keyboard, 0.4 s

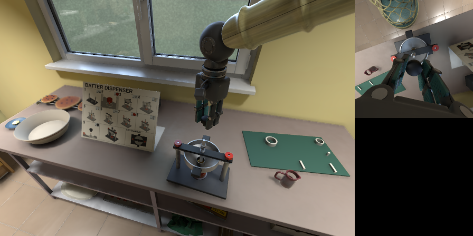R 95 340 418, 0 100 0, -64 0 77, 34. Base. Camera 664, 0 63 78, 100 0 0

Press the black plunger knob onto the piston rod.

> a1 f6 x33
